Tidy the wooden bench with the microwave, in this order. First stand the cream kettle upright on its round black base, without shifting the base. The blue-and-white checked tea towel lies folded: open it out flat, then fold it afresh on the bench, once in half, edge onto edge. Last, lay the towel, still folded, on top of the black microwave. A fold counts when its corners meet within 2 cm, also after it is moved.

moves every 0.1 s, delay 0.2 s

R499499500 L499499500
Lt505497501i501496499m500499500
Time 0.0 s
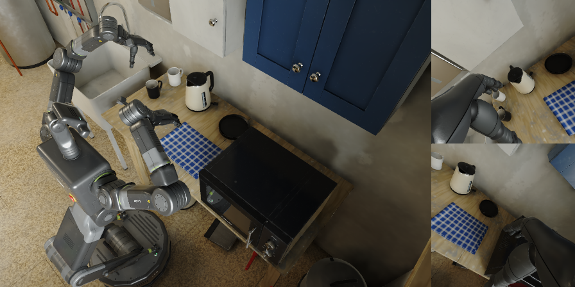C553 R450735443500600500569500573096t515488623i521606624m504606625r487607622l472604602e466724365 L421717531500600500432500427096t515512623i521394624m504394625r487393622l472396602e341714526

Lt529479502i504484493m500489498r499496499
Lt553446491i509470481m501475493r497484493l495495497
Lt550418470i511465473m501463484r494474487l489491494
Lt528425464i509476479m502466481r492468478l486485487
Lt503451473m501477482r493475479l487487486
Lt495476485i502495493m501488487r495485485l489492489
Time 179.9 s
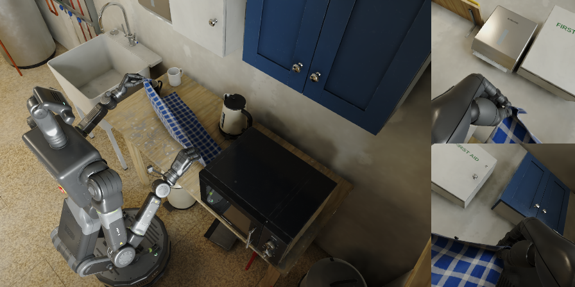C553 R480781454561536571528407523000t514545625i522553626m502552626r487547622l472549610e409820353 L405782575599498511511556418000t517460625i522448626m504455624r487453622l473451609e311823497

R524460515496503503500 L525462514505496497500
R521461513496502503500e562473520 L521462513504496498500
R519462512496502503500e556469519 L518463511503496498500e497473541
R517463511496502503500 L515465511502497499500e499471537
R516462511496502503500 L516465510501497499500e505471532
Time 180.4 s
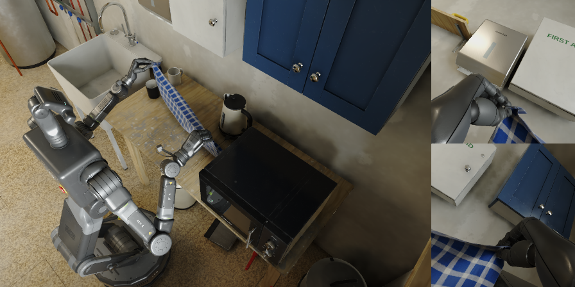C553 R493761462561544566535410528000t514545624i522553626m502552626r487547622l472549610e446811362 L419762583598491517519563425000t517460625i522448626m504455624r487453622l473451609e324816511

R517463510496502503500 L516464510502497499500e509472529
R517463510496502503500 L517465510502497499500
R516464510496501503500 L516465510502497499500
R514467509496501503500 L514468509501497499500
R510473506 L510475506501498499500
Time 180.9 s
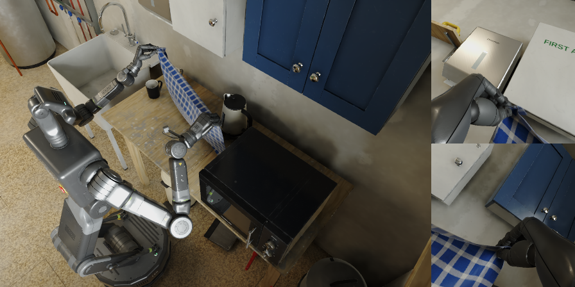C553 R503742468560553560542415534000t514545624i522553627m502552626r487547622l472549610e470791377 L428742590597488523525566429000t517460625i522447626m504455624r487453622l473451609e329799529

R506481504499501501500 L506483503
R502490501 L502491501
hold
hold
hold
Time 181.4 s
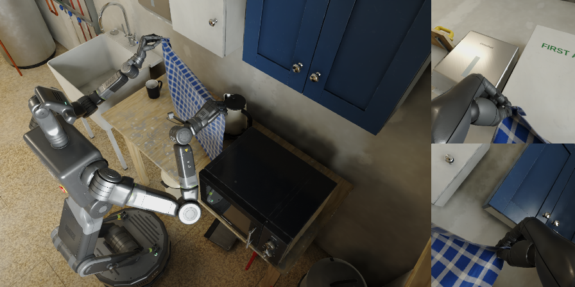C553 R507733471559557557544418536000t514545624i522553627m502552626r487547622l472549610e474785383 L433733592596486525527566430000t517460625i522448626m504455624r487453622l473451609e333794533

R499499500
hold
R498499500 L498498499
R497499499 L497498498
hold
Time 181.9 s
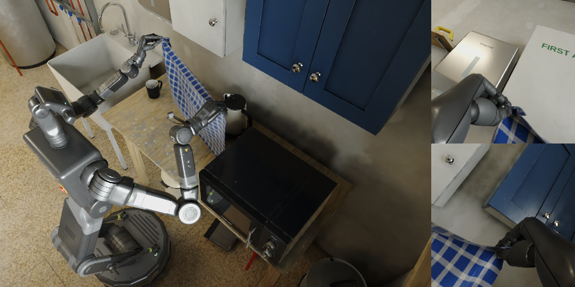C553 R507733471559557557544418536000t514545624i522553627m502552626r487547622l472549610e474785383 L433733592596487525527566430000t517460625i522448626m504455624r487453622l473451609e333793533

hold
hold
hold
hold
hold
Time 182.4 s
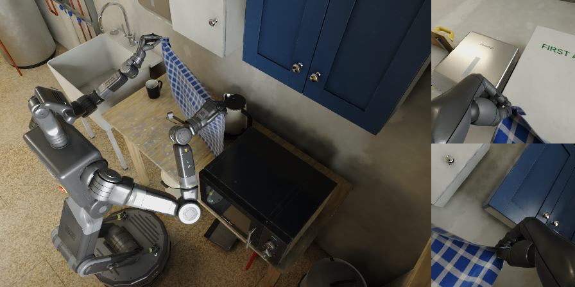C553 R507733471559557557544418536000t514545624i522553627m502552626r487547622l472549610e474785383 L432733592596487525527566430000t517460625i522448626m504455624r487453622l473451609e332793533

hold
hold
hold
hold
hold
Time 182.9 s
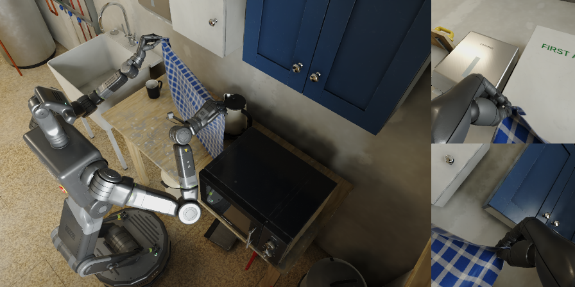C553 R507733471559557557544418536000t514545624i522553627m502552626r487547622l472549610e474785383 L432733592596487525527566430000t517460625i522448626m504455624r487453622l473451609e332793533

hold
hold
hold
hold
hold
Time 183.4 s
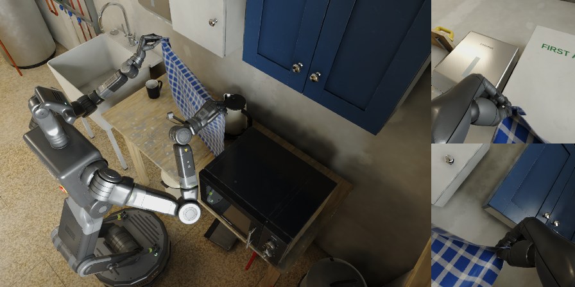C553 R507733471559557557544418536000t514545624i522553627m502552626r487547622l472549610e474785383 L432733592596487525527566430000t517460625i522448626m504455624r487453622l473451609e332793533

hold
hold
hold
hold
hold
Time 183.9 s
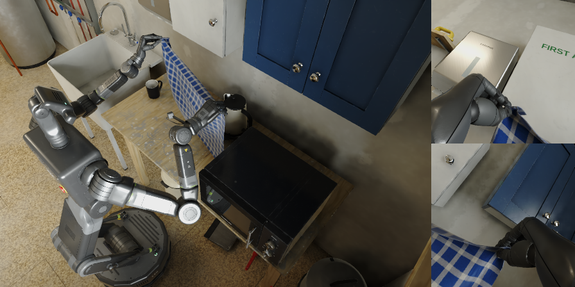C553 R507733471559557557544418536000t514545624i522553627m502552626r487547622l472549610e474785383 L432733592596487525527566430000t517460625i522448626m504455624r487453622l473451609e332793533

hold
hold
hold
hold
hold
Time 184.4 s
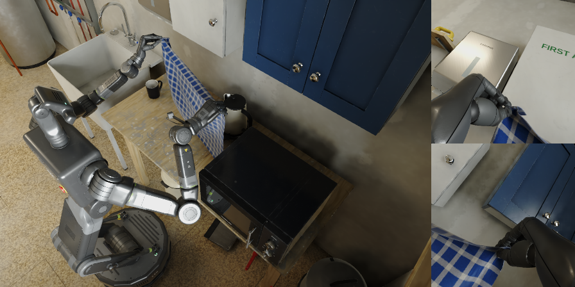C553 R507733471559557557544418536000t514545624i522553627m502552626r487547622l472549610e474785383 L432733592596487525527566430000t517460625i522448626m504455624r487453622l473451609e332793533

hold
hold
R503497502 L503497502
R508495505 L508495505
R516493510 L516493510
R523490513 L521490514
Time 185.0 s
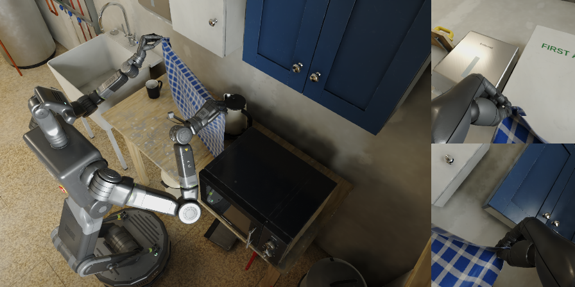C553 R509732472559557557544418536000t514545624i522553627m502552626r487547622l472549610e475784384 L434732593596487525527566430000t517460625i522448626m504455624r487453622l473451609e334793533

R526489516 L526489516500499499500
R526489516 L526489516
R522493513 L523494513500500500500
R516498509 L516499509
R506506504 L506507504
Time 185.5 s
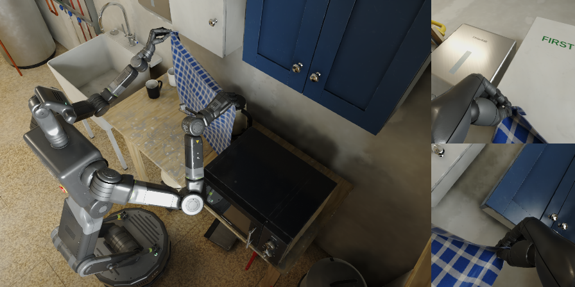C553 R520728479559557557545418536000t514545624i522553627m502552626r487547622l472549610e477781390 L445728600596486525528566431000t517460625i522448626m504455624r487453622l473451609e350789531

R497516499 L496516500500499500500
R489531495501500499500 L489531495499498500500
R485543491502500498500 L485542490498498500500
R481550488503499498500 L480549487497497500500
R477550485503498497500 L477548484496496499500
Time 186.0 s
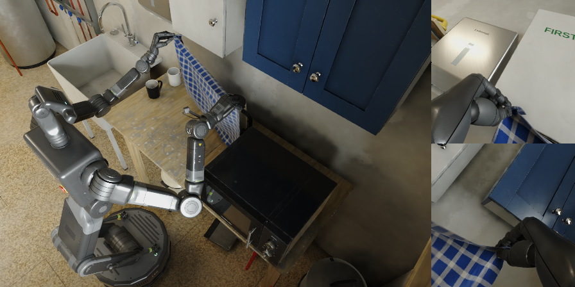C553 R521740479560555558543417535000t514545624i522553627m502552626r487547622l472549610e472789387 L446741601595487527529565430000t517460625i522447626m504455624r487453622l473451609e350793528

R473545483504498497500e467536467 L474544482495496499500
R471540482505498496500e463533469 L472538481494495500500
R470537482505498496500e458533473 L470535481494495500500e484533465
R470536482505498496500 L471534480494495500500e480528468
R471536482504498496500 L471534481494494500500e473523475
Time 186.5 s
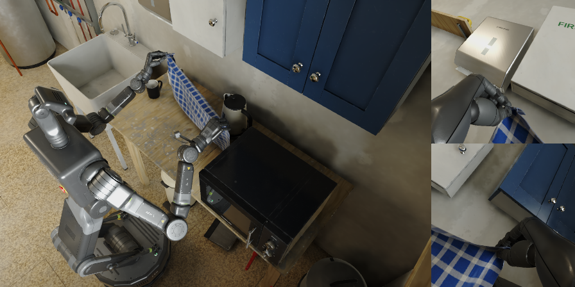C553 R509761472561548564538412530000t514545624i522553627m502552626r487547622l472549610e459804373 L434761593593489534534559427000t517460625i522447626m504455624r487453622l473451609e343809516

R471536483504498497500 L471534481494494499500e473520475
R471535483504498497500 L471533482494494499500e470517478
R471534483504498497500 L472532481494495500500e472514477
R472534483503499497500 L473533481494495500500
R472535483503499497500 L473533482494495500500
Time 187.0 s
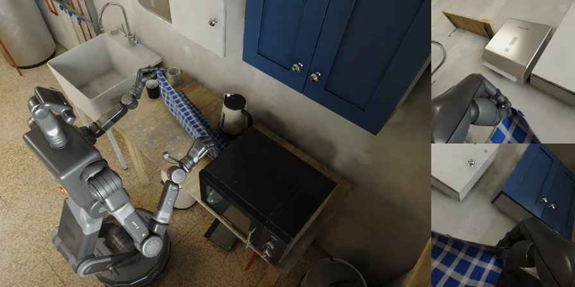C553 R495779463561539569531408525000t514545624i522553626m502552626r487547622l472549610e432818362 L420779584589493545542551425000t517459625i522447626m504455624r487453622l473451609e330821502

R472535483503498497500 L473533483494494500500
R473535483503498497500 L473533483494494500500
R473534484503497497500 L474533482494494499500e476506475
R473534484502496498500 L473533482493494499500e473503479
R473534483500494499500 L473533483493494500500e472501481
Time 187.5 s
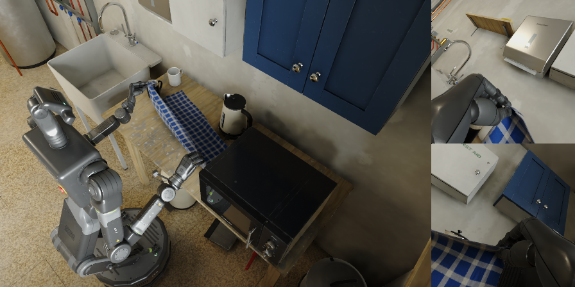C553 R480796454561532573526405520000t514545624i522553626m502552626r487547622l472549610e399823358 L406796575584498554549543424000t517459625i522447626m504455624r487453622l473451609e318826488

R473532483499491499500 L474532483493494500500
R473532482497488500500 L474532482493494500500
R474532483496486501500 L474531481492493500500
R474532483495485501500 L473532482491493500500e478497479
R474531483495485501500 L473531482492493500500e476495485
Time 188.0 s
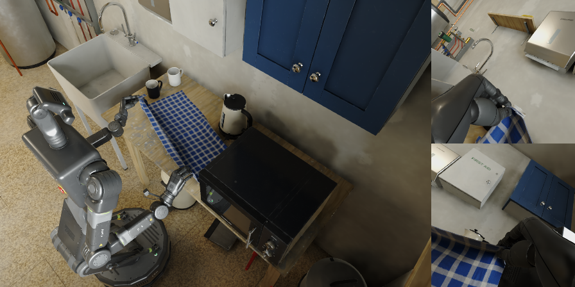C553 R465813445550532580520405525000t514545624i522553626m502552626r487547622l472549610e381817351 L391813565578505562557534425000t517459625i522447627m504455624r487453622l473451609e306827476

R475529484495487501500 L474528484493493500500e479495484
R476528485495488500500 L476523484493494500500
R479526486496490500500 L478516486494495500500
R481523488497492500500 L480511487495496500500
R482521489497493499500 L481508489496496500500
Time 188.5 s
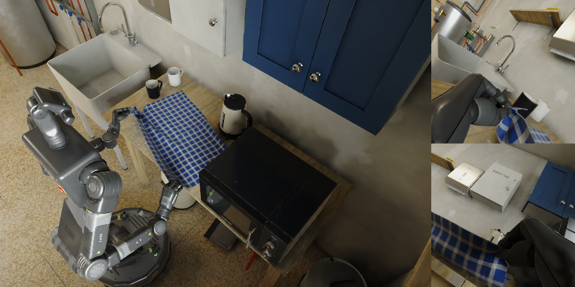C553 R451829437531539587514408537000t514545624i522553626m502552626r487547622l472549610e383808338 L377827556571514569565524428000t517459625i522447627m504455624r487453622l473451609e296826465

R482520489497493499500 L482506489496496500500
R484519490498494499500 L483506490496496500500e486494492
R485517491498494500500 L485505490496497500500e485494495
R488514493498495500500 L488504493497498500500
R492509496 L492502496498498500500
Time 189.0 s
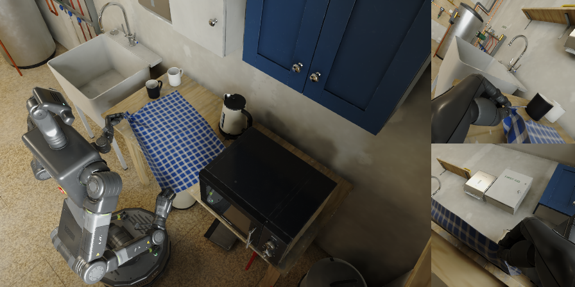C553 R442839431521542588508409541000t514545624i522553626m502552626r487547622l472549610e384805334 L368831550566519573570519431000t517459625i522447626m504455624r487453622l473451609e290823457

R497504498 L496502499
hold
hold
hold
hold
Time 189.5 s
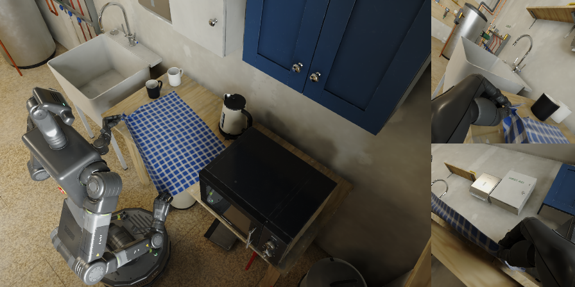C553 R439843429518544588507410543000t514545624i522553626m502552626r487547622l472549610e384804333 L365832548565521574572517432000t517459625i522447626m504455624r487453622l473451609e287822456

hold
hold
R501500502
hold
R501500501
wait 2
L499500499500499500500
L496501498500498501500
L493503496501497501500
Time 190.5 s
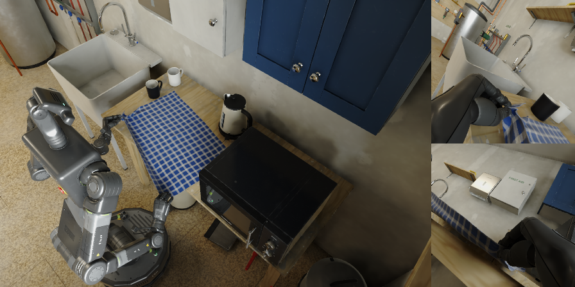C553 R439843429518544588507410543000t514545624i522553626m502552626r487547622l472549610e384804333 L365832548564521574572517432000t517459625i522447626m504455624r487453622l473451609e287822456

L491503495501496501500
L490504494501495501500e496497494
L490504494501495501500e495497499
L492504496501496501500e494497503
L495503497e494498504
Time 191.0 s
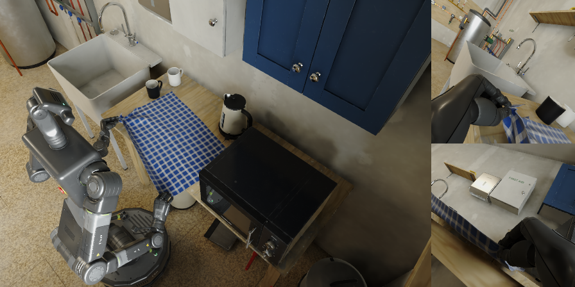C553 R439843429518544588507410543000t514545624i522553626m502552626r487547622l472549610e384804333 L361834546560521577575519437000t517459625i522447626m504455624r487453622l473451609e287821453

L498501499500499501500e496499503
hold
hold
hold
hold
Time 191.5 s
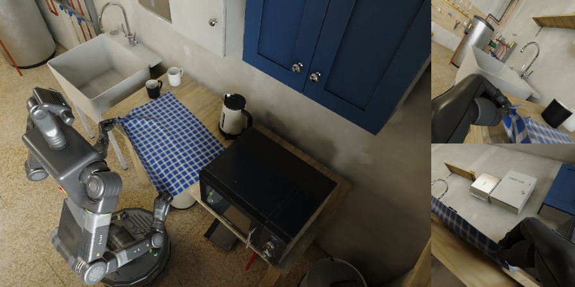C553 R439843429518544588507410543000t514545624i522553626m502552626r487547622l472549610e384804333 L358835544557521580577521440000t517459625i522447626m504455624r487453622l473451609e285820454

L501500502
L501500503
L501500503
L501500502
hold
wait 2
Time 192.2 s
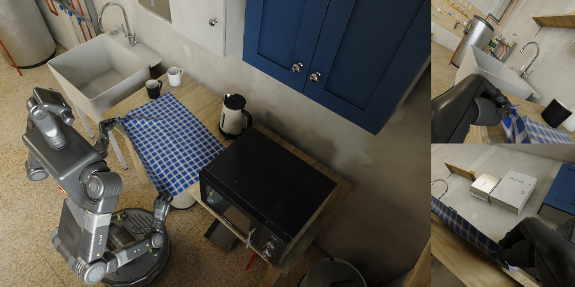C553 R439843429518544588507410543000t514545624i522553626m502552626r487547622l472549610e384804333 L359835545557521580577521440000t517459625i522447626m504455624r487453622l473451609e285820455

hold
Lt502472486i497518492m500501498r499495501l498495501
Lt500497497i499496500m500485502r499486501l497485502
Lt498520500i499482500m500474502r499472501l499474501
Lt498526500i497476500m500472501r501479500
Lt499527501i498481499m500480500r502488499
Lt499512500i498490499m500491500r501493498l502493499
Lt500503500i499497499r500495499
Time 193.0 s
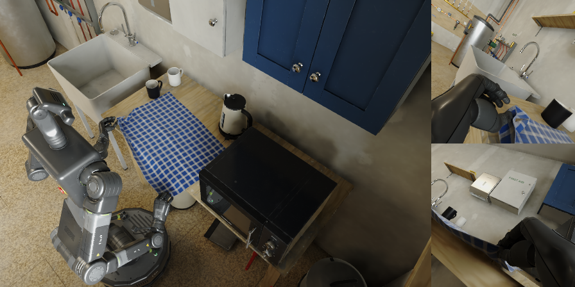C553 R439843429518544588507410543000t514545624i522553626m502552626r487547622l472549610e384804333 L358835545557521580577521440025t516472625i522433627m504432626r486430623l471428610e285820455

Lt500499500
hold
hold
hold
hold
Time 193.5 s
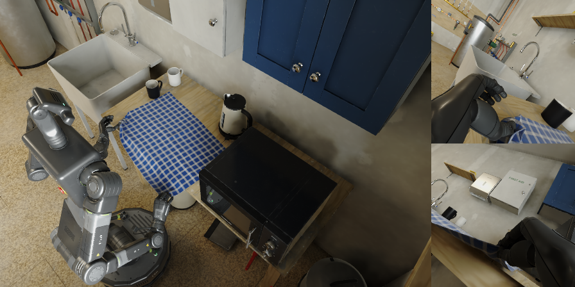C553 R439843429518544588507410543000t514545624i522553626m502552626r487547622l472549610e384804333 L359835545557521580577521440046t515484625i521423625m504423626r487423622l473421609e285821455

hold
L499500500
L497500498
L494500496
L492500494
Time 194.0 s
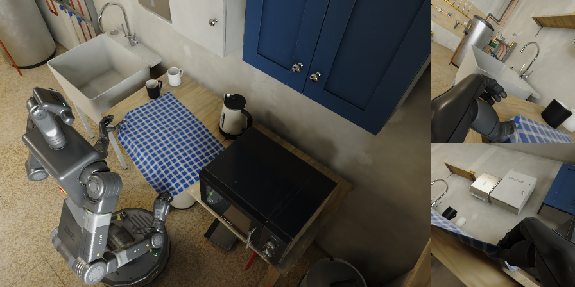C553 R439843429518544588507410543000t514545624i522553626m502552626r487547622l472549610e384804333 L358835545557521580577521440046t515484625i521423625m504423626r487423622l473421609e285820455

L490501493
L490501493
L490501493
L491500493
L491500493
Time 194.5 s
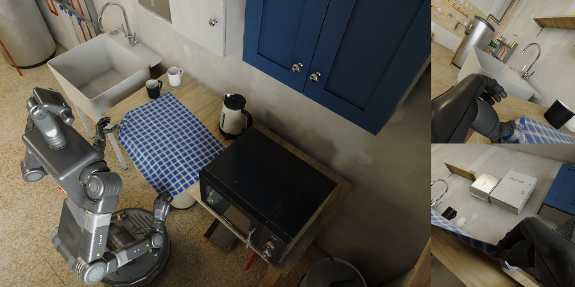C553 R439843429518544588507410543000t514545624i522553626m502552626r487547622l472549610e384804333 L354835541557521580577521440046t515484625i521423625m504423626r487423622l473421609e280817451

L492500495
L494500496
L497500498
L499500500
hold
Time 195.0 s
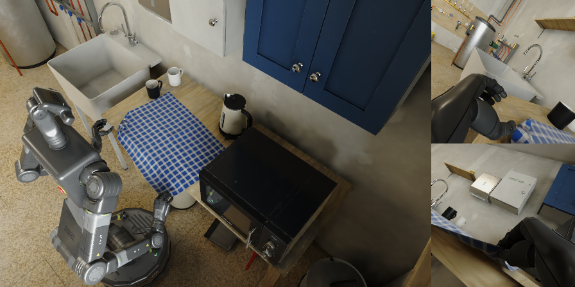C553 R439843429518544588507410543000t514545624i522553626m502552626r487547622l472549610e384804333 L350835538557521580577521440046t515484625i521423625m504423626r487423622l473421609e277815450

hold
L538477506504516500500t500501500i500499500m500499500r500498500l500498500
L574455510509532501500t500507500i500493500m500494500r500493500l500495500e497505548
L591450506512541504500t500512500i500488500m500488500r500488500l500488499
L586461496513541506500t500516500i500484500m500484500r500484500l500485497
L577473486514540508500t500514500i500487500m500486500r500486500l500488496
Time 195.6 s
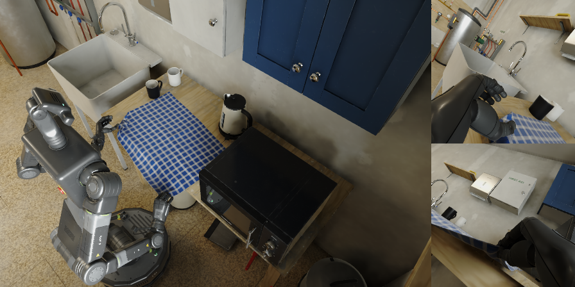C553 R439843429518543588507410543000t514545624i522553626m502552626r487547622l472549610e384804333 L364827539572517567563525427049t515485625i521421625m504421626r487421622l473419610e276816458

R500499500 L569481479516539510500
L560491473517539513500
L551499471517537515500i500499500l500500501
L540506471518535517500
L530509473519533518500e510481550
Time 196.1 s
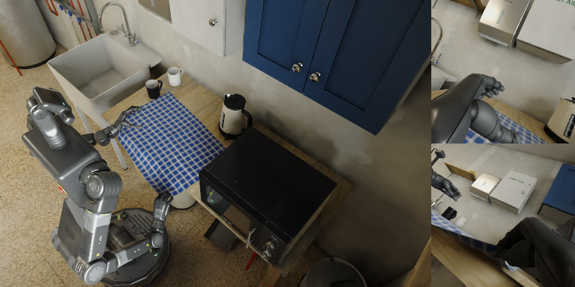C553 R439843429518544588507410543000t514545624i522553626m502552626r487547622l472549610e384804333 L403814530597520511500551414084t515503625i521404626m504403626r487403622l473403606e281816488

L519511478518530518500l500499500e508471556
L511511482517526518500e509459562
L504511488515522517500e510450561
L499510494513518516500e511448552
L495511499512515515500
